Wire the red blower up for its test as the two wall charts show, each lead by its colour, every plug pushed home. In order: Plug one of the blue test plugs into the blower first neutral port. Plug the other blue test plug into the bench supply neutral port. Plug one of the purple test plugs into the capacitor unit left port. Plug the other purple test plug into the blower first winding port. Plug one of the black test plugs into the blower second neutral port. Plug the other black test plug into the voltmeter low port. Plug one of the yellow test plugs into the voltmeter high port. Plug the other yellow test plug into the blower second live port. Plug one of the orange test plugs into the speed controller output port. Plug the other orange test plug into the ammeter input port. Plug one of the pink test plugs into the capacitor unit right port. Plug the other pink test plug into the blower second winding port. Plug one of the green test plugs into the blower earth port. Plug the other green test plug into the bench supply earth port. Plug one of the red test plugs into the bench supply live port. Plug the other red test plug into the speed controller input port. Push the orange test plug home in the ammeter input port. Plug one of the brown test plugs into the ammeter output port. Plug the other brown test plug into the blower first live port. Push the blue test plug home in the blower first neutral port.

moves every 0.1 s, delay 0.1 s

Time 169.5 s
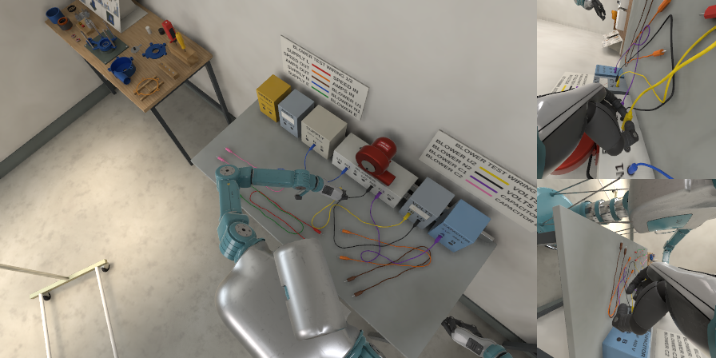C565 R626805251521577561405500533013t517527606i518566608m507544574e594735175 L546820376546580539423514562002t519466606i518443608m507455563e435773375

L535516518499508499500t502481490i504517490
L525512521500505499500
L518506517
L512503511t501483490i503515490
L505501506t501485491i503514491
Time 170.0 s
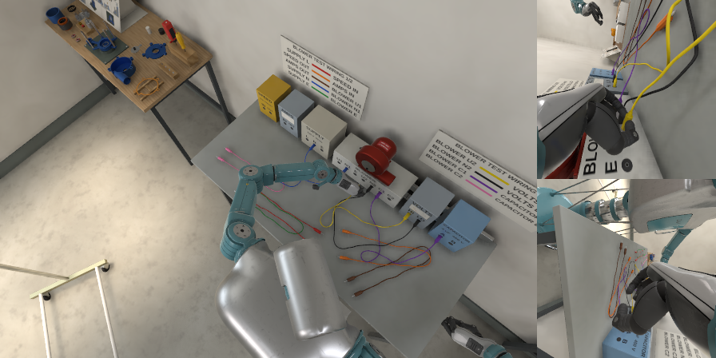C565 R626805251521577561405500533013t517527606i518566608m507544574e594734175 L563827383552580531432516572002t519465607i518443608m507455563e455777374

Lt500489494i502510494m500500499
Lt500491495i501508495
hold
hold
hold
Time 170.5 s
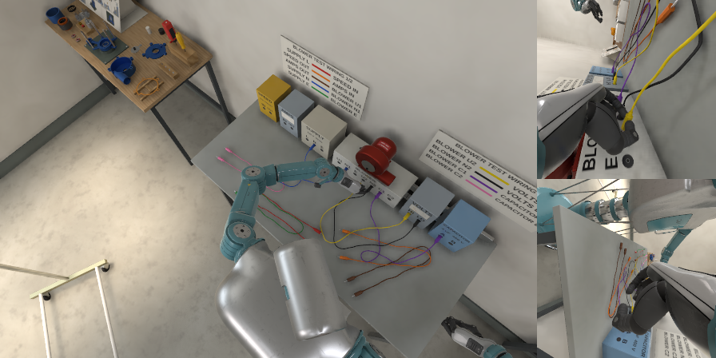C565 R626805251521577561405500533013t517527606i518566608m507544574e594735175 L564827385552580532432516571002t519466607i518442608m507455562e457777374

hold
hold
L501500502495505506500
L502500504492509510500
L505498504494507507500i502509495m500500501
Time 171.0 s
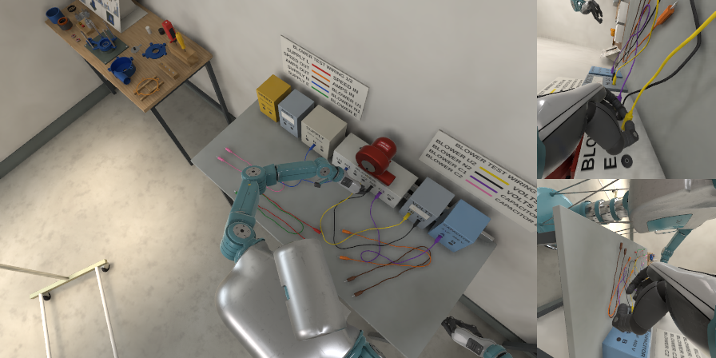C565 R626805251521577561405500533013t517527606i518566608m507544574e594735175 L564827385549583526434515574002t519466607i518442608m507455562e461776374

L505499504497503503500t500489494i502511494
L505500505499501501500t500491495i502509495
L505499506500501500500
hold
Lt499489494i501511494
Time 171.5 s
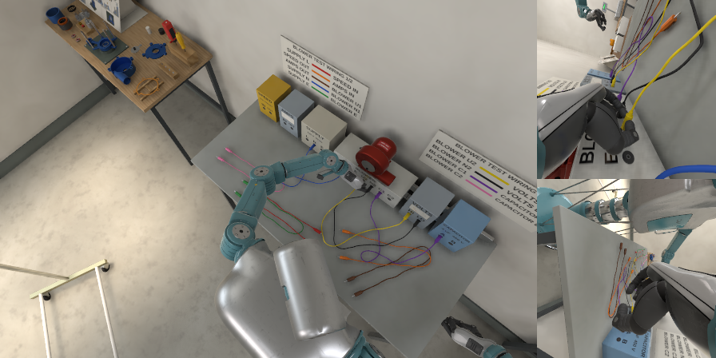C565 R626805251521577561405500532013t517527606i518566608m507544574e594735175 L566827387546587519438516577002t519466607i519442608m507455563e466776373

Lt499487493i501512493
Lt500485492i503514492
Lt500483490i503515490
Lt501482489i504517489
Lt500482489
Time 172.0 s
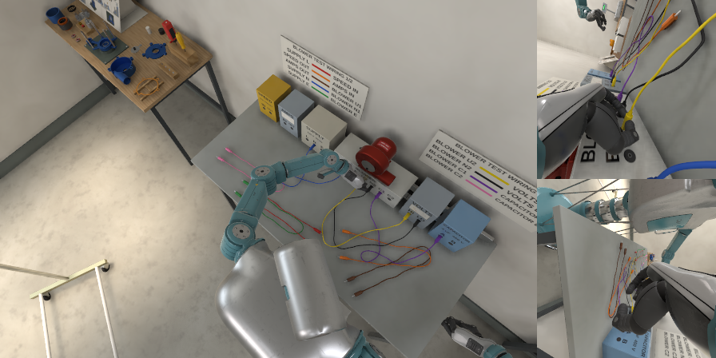C565 R626805251521577561405500533013t517527606i518566608m507544574e594735175 L567827387546586519438516577002t519466607i518442608m507455563e467776373

hold
hold
L500500501504499495500
L500500501508498490500
L500500501509498489500
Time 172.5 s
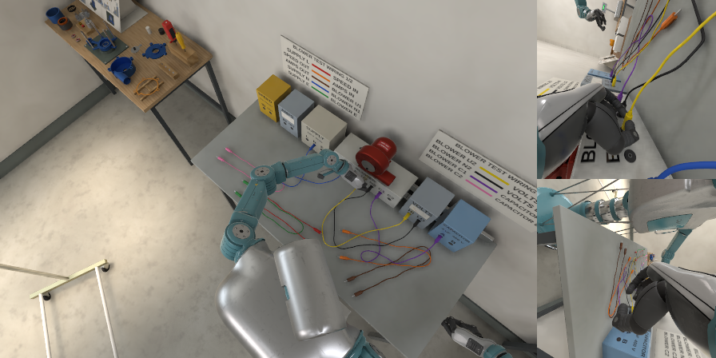C565 R626805251521577561405500532013t517527606i518566608m507544574e594735175 L567827387550584523438516577002t519465607i518442608m507455563e463778373

L500499501506498492500
L500498501500500499500
L501498502496501505500
L501498502496501506500
hold
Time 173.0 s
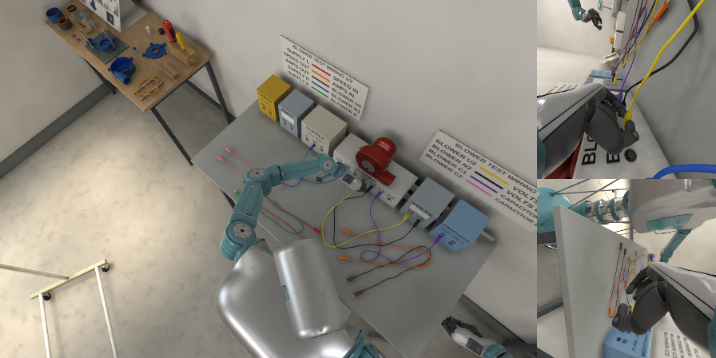C565 R626805251521577561405500533013t517527606i518566608m507544574e594735175 L567827387552581526438515577002t519465607i518442608m507455563e463778373

hold
hold
hold
L503499506501502499500
L506499509501504498500
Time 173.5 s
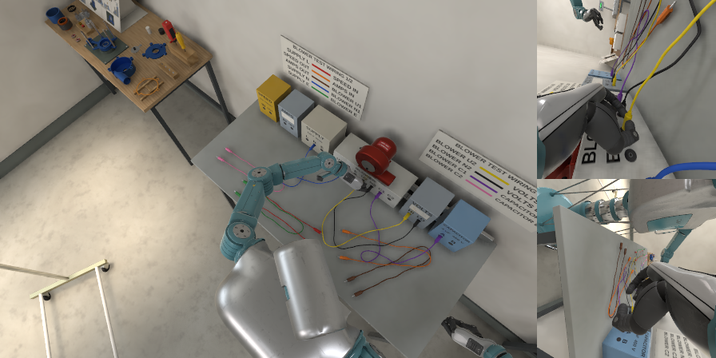C565 R626805251521577561405500532013t517527606i518566608m507544574e594735175 L567827388552582524439515578002t519465607i518442608m507455563e464778373

L508498512501503498500
L509499512
L508498511
hold
hold
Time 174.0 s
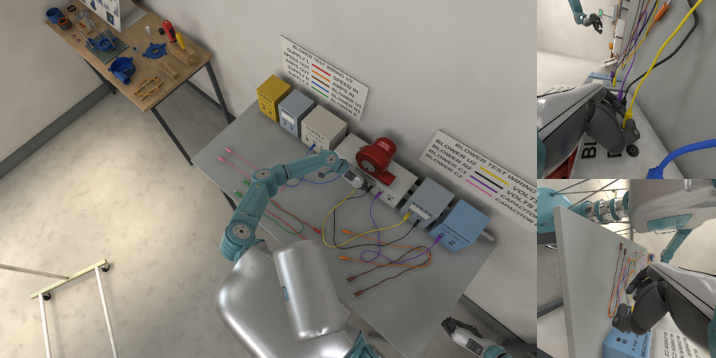C565 R626805251521576561405500532013t517527606i518566608m507544574e594735175 L569827389554581523442515580001t522465606i518442608m507455563e468778372

hold
L501499504500499500500t499491495i502509495
L499500500t499500500i500501500
L499501499t500501500i500499500
L499501499t500502500i500498500
Lt500502500i500498500e501497502
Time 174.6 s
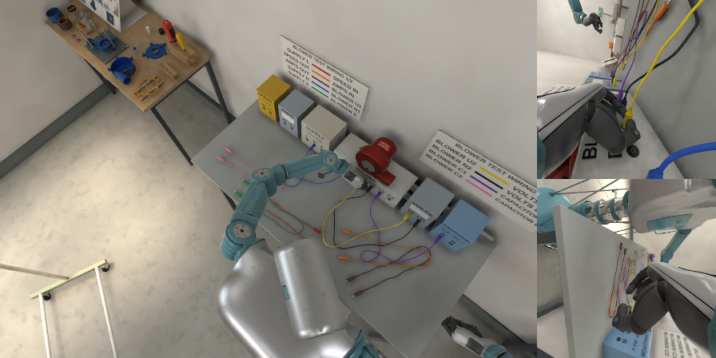C565 R626805251521577561405500532013t517527606i518566608m507544574e594735175 L568827389554581524442515580003t522466606i518441608m507455563e466778372

L499500499t500503501i499498499
L495493498t498507500i499492499m500501504
L490486495t497506500i499494500m500501506
L485480487t496503499m500500506
L481479476501500501500m499500506
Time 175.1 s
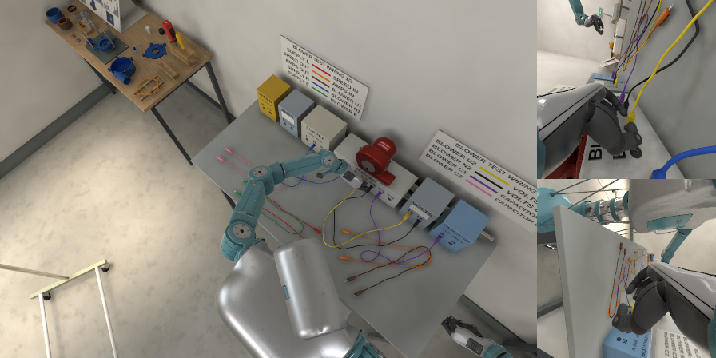C565 R626805251521577561405500532013t517527606i518566608m507544574e594735175 L566824388553581524442515580012t520472606i517434607m507456566e463776374

L479485461503497501500m499500505
L480492449505494501500t499500500m500501504
L482496444506494501500m500500502
L484496446506494500500m500500502
L485498449506493500500
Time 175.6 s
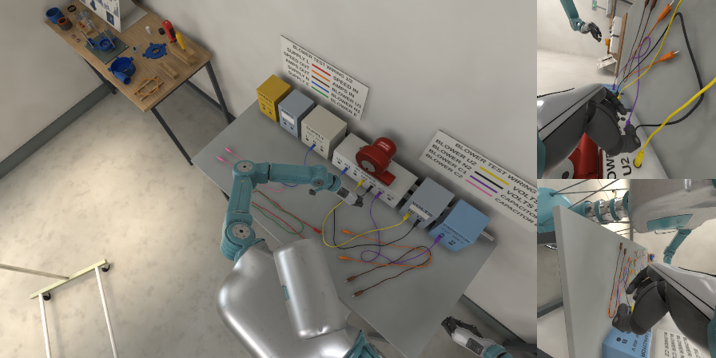C565 R626805251521577561405500532013t517527606i518566608m507544574e594735175 L556817364550580534436507576013t517472606i517433608m506456573e448772377

L485498451506493501500
L487497456505494501500
L490496463503495500500
L493498475502497500500
L496499489
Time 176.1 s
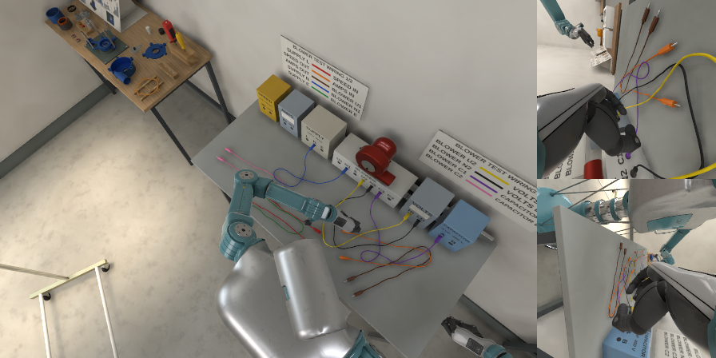C565 R626805251521577561405500532013t517527606i518566608m507544574e594735175 L550816343545577545428501570013t517472606i517433608m506456574e449782372

L499500497
hold
hold
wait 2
L500501500e504488507
Le508476514
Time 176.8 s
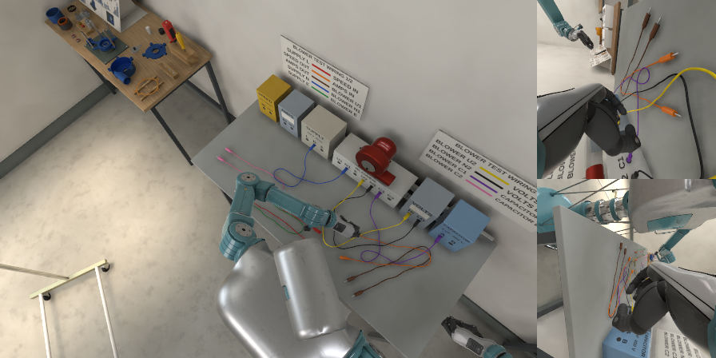C565 R626805251521577561405500533013t517527606i518566608m507544574e594735175 L549816340544577546428500569013t517472606i517433608m506456574e450782372

Le510470516
Le510469514
Le511469512
Le512470510
Le513470509
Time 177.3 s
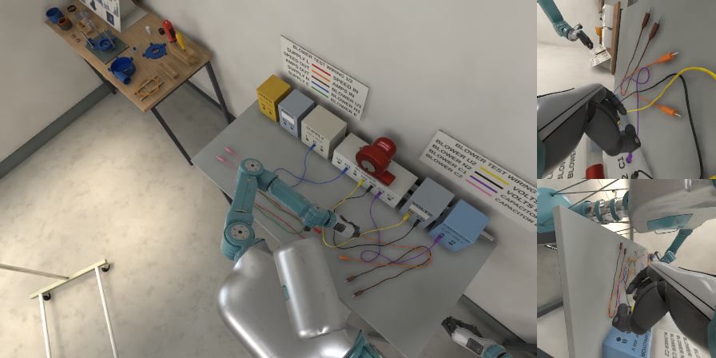C565 R626805251521577561405500532013t517527606i518566608m507544574e594735175 L549816340544577546427500569013t517472606i517433608m506456574e456766379

Le514469507
Le515469505
Le516469503
Le515473502
hold
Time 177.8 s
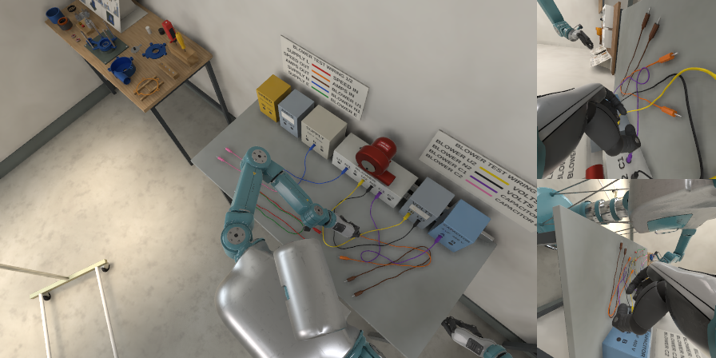C565 R626805251521577561405500532013t517527606i518566608m507544574e594735175 L549816340544577546428500569013t517472606i517433608m506456574e462753381

L500500500
hold
hold
hold
L500502500500489500500
L500504500500479500500e517518493
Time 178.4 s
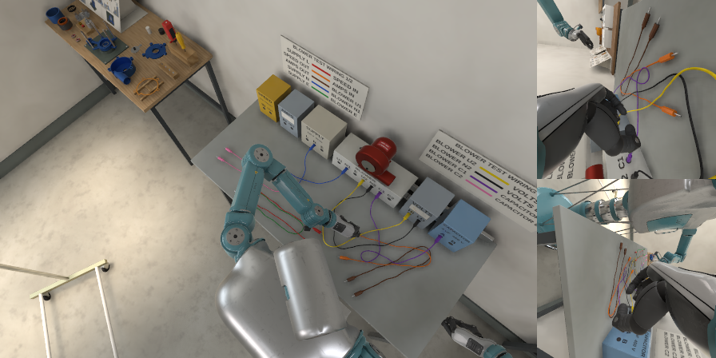C565 R626805251521577561405500533013t517527606i518566608m507544574e594735175 L550816340544577546428500569013t517472606i517433608m506456574e464750382

L500505499500474500500e524521490
L500504500501473500500
L500504499501473500500
L500503499501474500500
L500503500501474500500
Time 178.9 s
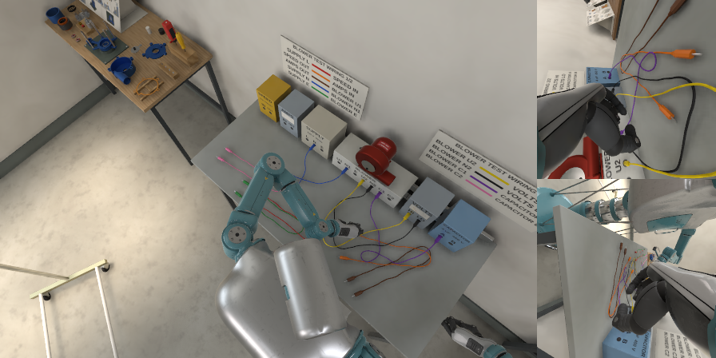C565 R626805251521577561405500533013t517527606i518566608m507544574e594735175 L549818341517577562404500527013t517472606i517433608m506456574e478763375

L500503500500474500500e526517480
L500504500500474500500
L500503500501474500500
L500503499501473500500
L500503499501473500500e521513477
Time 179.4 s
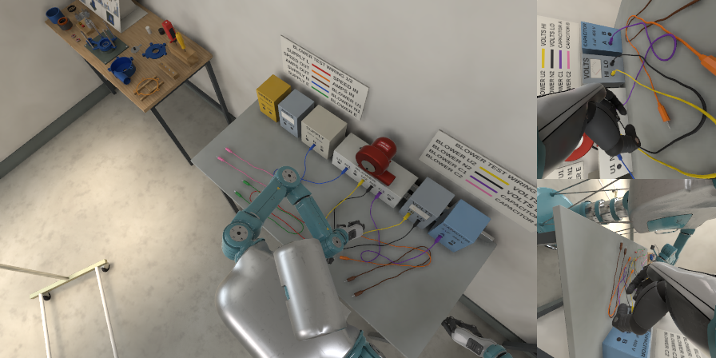C565 R626805251521577561405500533013t517527606i518566608m507544574e594735175 L547820341487577563402500480013t517472606i517433608m506456574e490772364

L500504499500474500500e529491481
L501503500500475500500e536467484
L501502501501474500500e536461482
L500502501501473500500e529469480
L500503500500473500500e522480480
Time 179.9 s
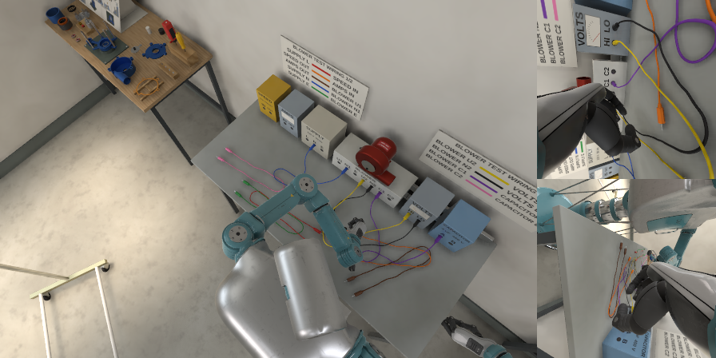C565 R626805251521577561405500533013t517527606i518566608m507544574e594734175 L546822340462576552419500441013t517472606i517433608m506456574e504763357

L500503500499474500500e517487482
L500504500499474500500e514491483
L500506500500475500500e511496484
L501509500500483500500
L500512500500491500500
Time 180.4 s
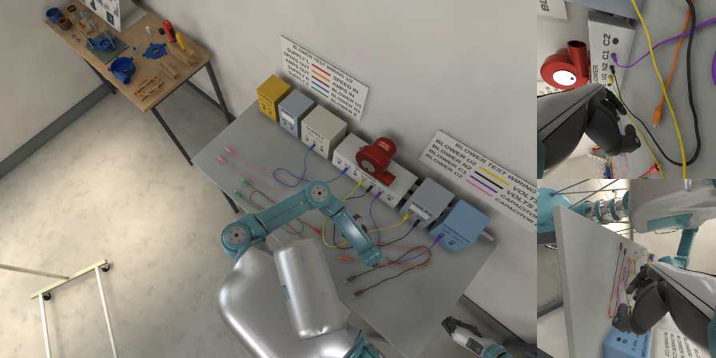C565 R626805251521577561405500533013t517527606i518566608m507544574e594735175 L545824340442576529456500410013t517472606i517433608m506456574e513757348

L500509500
L500504500
hold
hold
hold
L500509498500498500500
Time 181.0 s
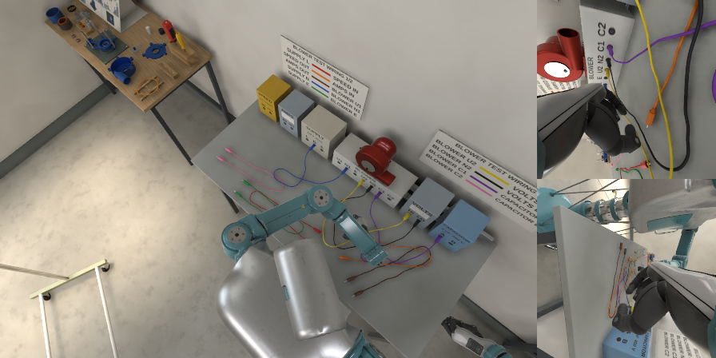C565 R626805251521577561405500533013t517527606i518566608m507544574e594735175 L546827339440576524463500407013t517472606i517433608m506456574e514759346

L499517496499497500500e499518493
L499522495499497500500e496523492
L499521497e496522493
L500517499500499499500e497517494
L500512500e497512496
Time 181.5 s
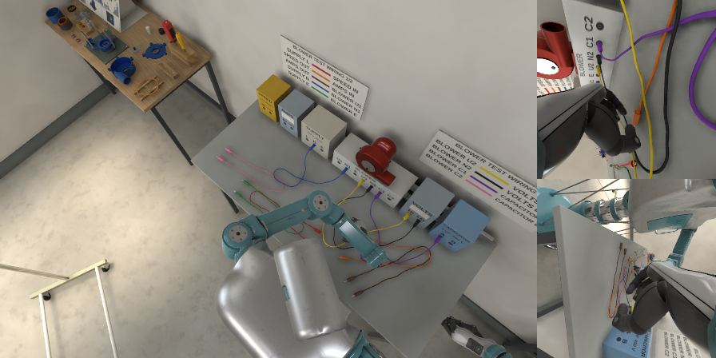C565 R626805251521577561405500533013t517527606i518566608m507544574e594735175 L545836338439576521467499405013t517472606i517433608m506456574e512769342

L500507500500500500500e498507497
hold
hold
hold
Lt501495500i501505500
hold
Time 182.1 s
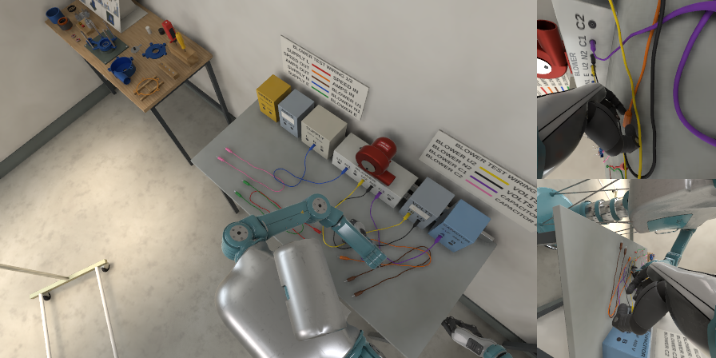C565 R626805251521577561405500533013t517527606i518566608m507544574e594735175 L545839338439577521468500405013t517472606i517433608m506456574e512771341

Lt500496500i500505500
Lt500498500i501505500
Li501505500
Lt500499500i501505500
Lt500498500i500505500
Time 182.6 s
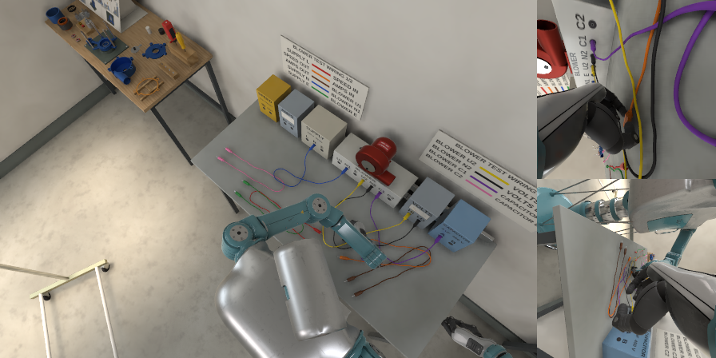C565 R626805251521577561405500533013t517527606i518566608m507544574e594735175 L545839338439577521468500405004t518467606i519441608m506456574e512771341

Lt500499499i500503498
Lt501492496i501508495m500500497
Lt502486492i503514490
Lt502483491i503515490m500500497
Lt502482490i504517489m500500497
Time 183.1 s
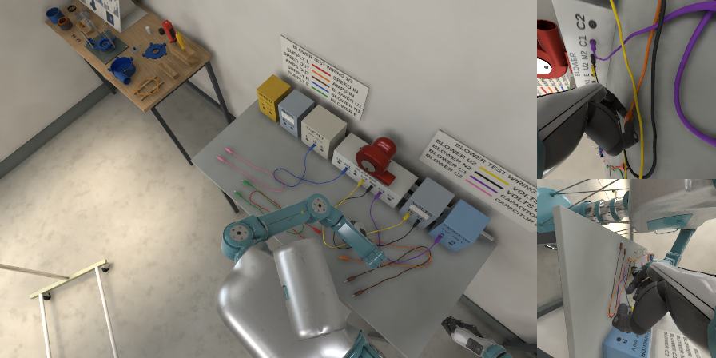C565 R626805251521577561405500533013t517527606i518566608m507544574e594735175 L545839338439577521468500405002t518467606i518443608m506456572e512770341

Lm500500497
Lm500500497
L500500500m500500497
L500498500
L500488500m500500497e504488504
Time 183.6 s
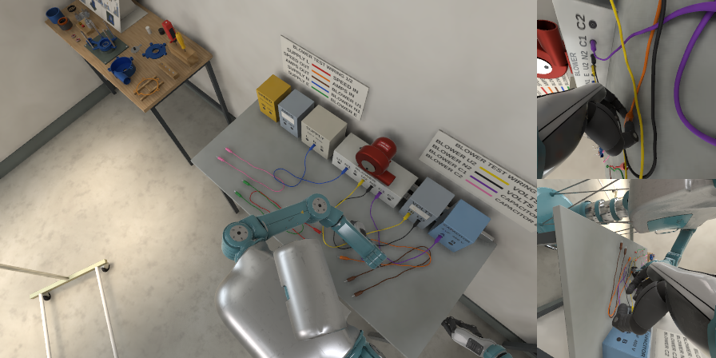C565 R626805251521577561405500533013t517527606i518566608m507544574e594735175 L545838338439577521468500405002t518467607i518443608m506456567e512770341

L500476500e506475508
L500463501499504500500t501482489m500500497e506463513
L500453501498509500500e503456517
L500445502497517500500e497452522
L500441503496523500500m500499499e490455526
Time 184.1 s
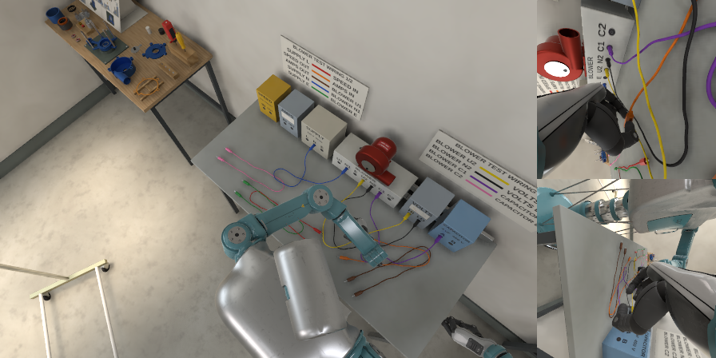C565 R626805251521577561405500532013t517527606i518566608m507544574e594735175 L545821338442578525459498409002t518467607i518443608m506456564e513751349

L500442503495526501500e486452525
L500446504495526502500e485441517
L500450503496526502500e481441514
L500454503496527502500e474451516
L500457503495527503500e470464519
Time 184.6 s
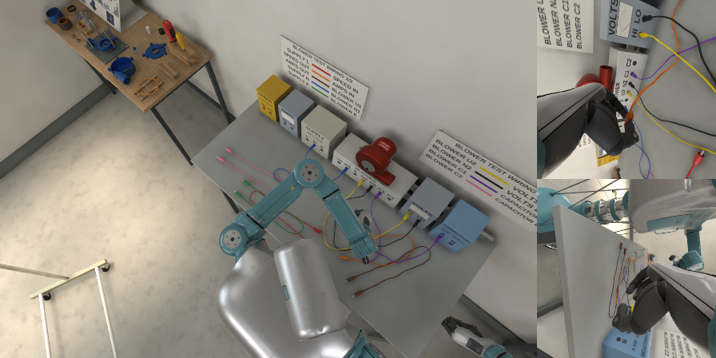C565 R626805251521577561405500532013t517527606i518566608m507544574e594734175 L546795340456580542425492435003t518467607i518443608m506455563e506728358

L501457503495527503500e468472519
L501458503496527503500e466475518
L500459503496527503500
L500460503497527504500
L500460503497527505500
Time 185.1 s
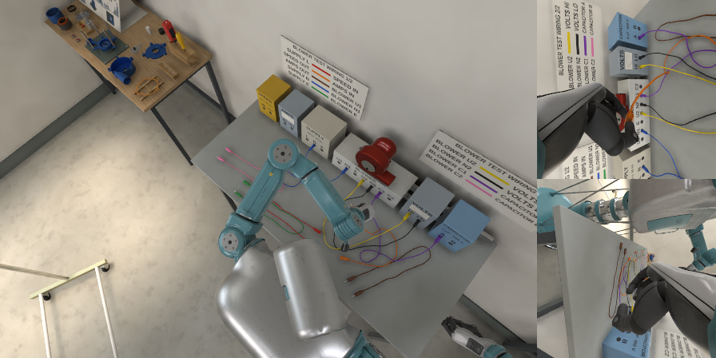C565 R626805251521577561405500532013t517527606i518566608m507544574e594734175 L547773342476582552403485480003t518467607i518443608m506455563e488713367

L500460503497527505500
L501460503498527505500
L501460502499527505500
L501459502499527505500
L500458503499527505500
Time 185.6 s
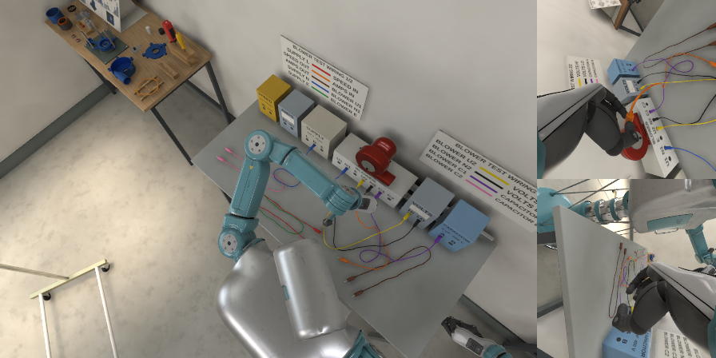C565 R626805251521577561405500532013t517527606i518566608m507544574e594735175 L548752343496583556407477529003t518467607i518443608m506455563e474709372

L500458503500528505500
L499457503501528505500e496492497
L498455503502527505500
L494451504502527505500
L490450505503527505500
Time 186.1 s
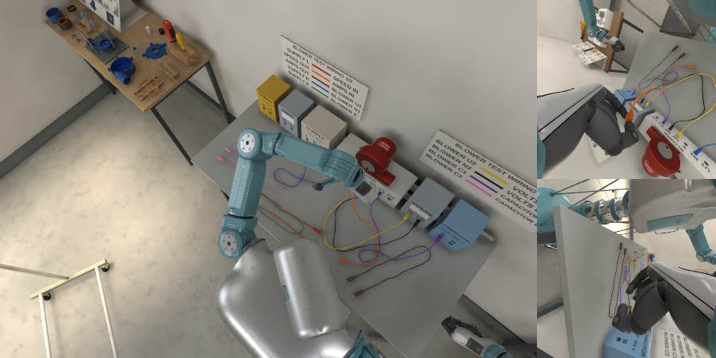C565 R626805251521577561405500533013t517527606i518566608m507544574e594734175 L548729345517583553434470569003t518467607i518443608m506455563e470706371

L486449506503526504500
L483450507503524504500
L483456507503519503500e502482486
L486465505503513502500e501482486
L492480503502507501500
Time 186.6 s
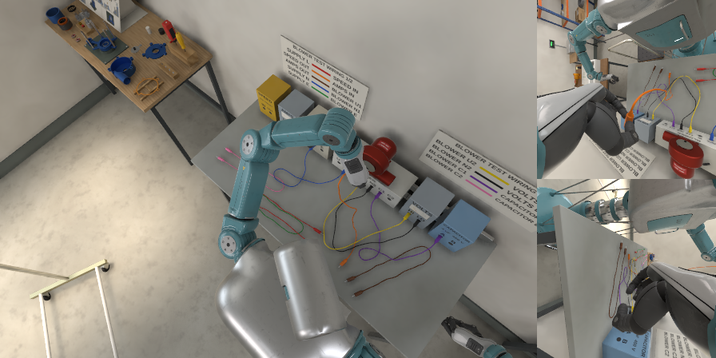C565 R626805251521577561405500533013t517527606i518566608m507544574e594734175 L541703347533583545473463589003t518467607i518443608m506455563e473699366

L498493501
hold
hold
hold
hold
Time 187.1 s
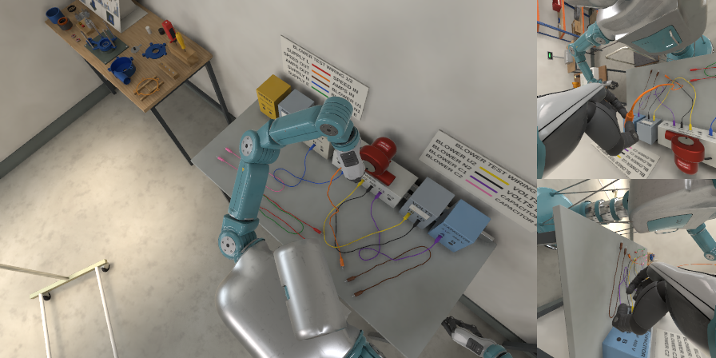C565 R626805251521577561405500533013t517527606i518566608m507544574e594734175 L539698348535583544479462590003t518467607i518443608m506455563e473696363

L500500500 B500502500
B500508500
B500515500
B500523500
B500531500
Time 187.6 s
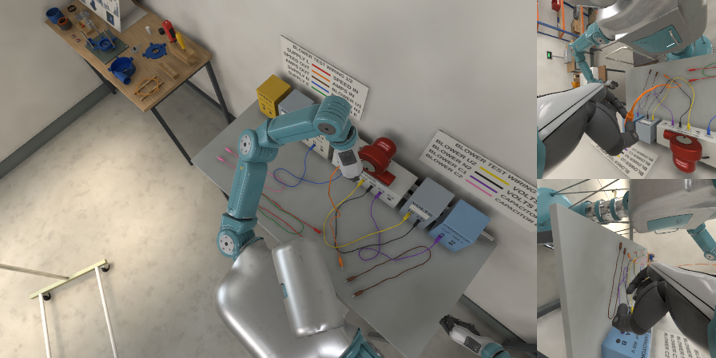C565 R623805254521577561405500532013t517527606i518566608m507544574e590735179 L536698351534583544479461590003t518467607i518443608m506455563e469696368

B500537500
Lt500482488 B500543499
B500549499
B500555500
B499559500
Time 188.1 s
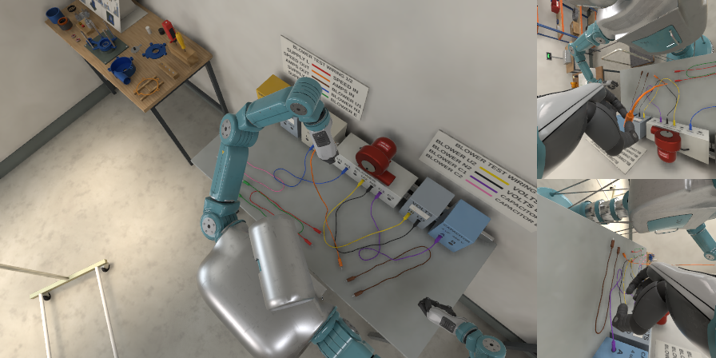C565 R609805268521577561405500533013t517527606i518566608m507544574e576735192 L522698365535583544479461590002t518466607i518443609m506455563e455696381

B499562500
Lt501484491i504516490 B500565499
Lt501489493i503512492m500500499 B500568499
L500500501t500492495i502509494 B500570500
B500570500
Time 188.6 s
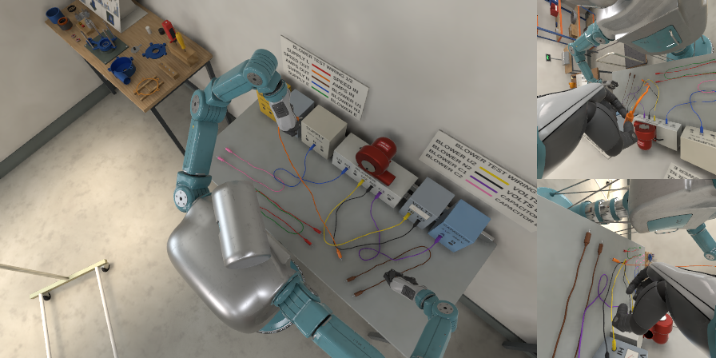C565 R583805292521577561406500533013t517527606i518566608m507544574e550734216 L496698389535583544479461590002t516466606i519442609m506455563e430696405

Li498508495 B500570500
Li500509495 B499568499
B499566499
B500564500
B500561500
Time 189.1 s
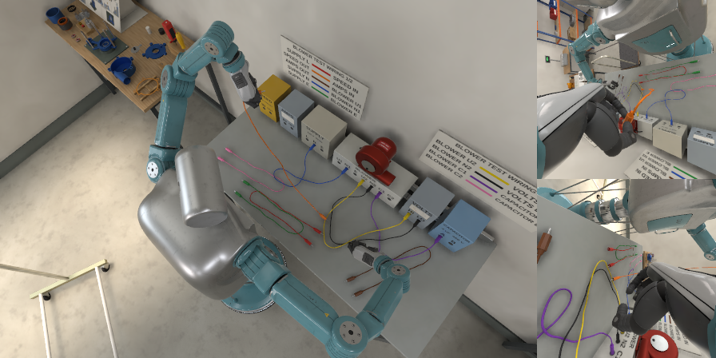C565 R555805318521577561406500533013t517527606i518566608m507544574e523734242 L468698416535583544479461590002t515465606i518442609m506455562e403696431

B500556500
Lt502493496i502510494 B500551499
B500546499
B500540500
B500533500
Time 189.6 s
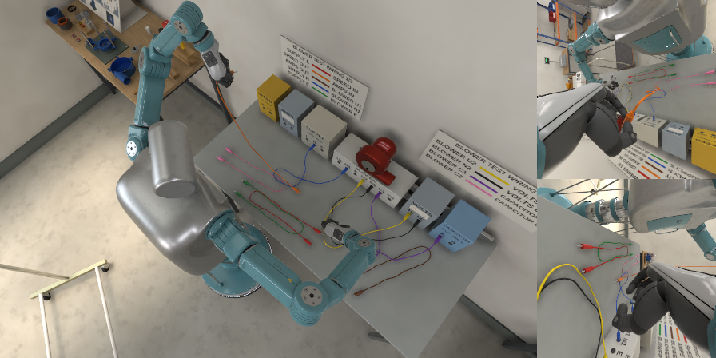C565 R533805339521577561406500533013t517527606i518566608m507544574e501734263 L447698437535583544479461590002t516466606i518442609m506455562e381696453

B500526500
B500519500
B500511500
hold
hold
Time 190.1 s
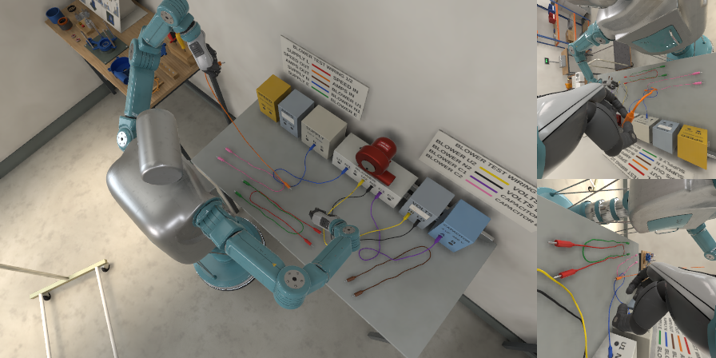C565 R524805349521577561406500533013t517527606i518566608m507544574e491734272 L437698446535583544479462590002t516466606i518442609m506455562e372696462

hold
hold
hold
hold
hold
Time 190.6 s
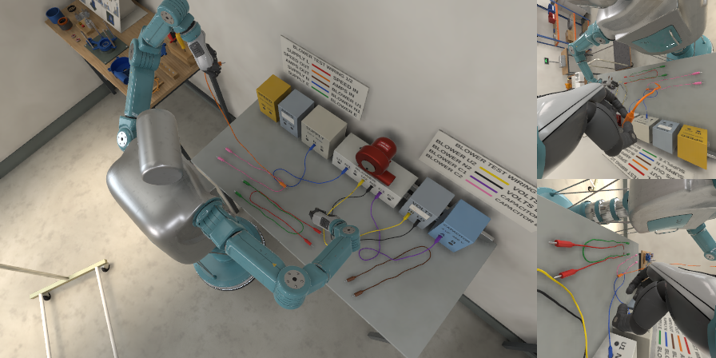C565 R524805348521577561406500533013t517527606i518566608m507544574e492734272 L437698446535583544479461590002t516466606i518442609m506455562e372696462

hold
hold
hold
L501514502499499500500t502493496
L503529504498498499500
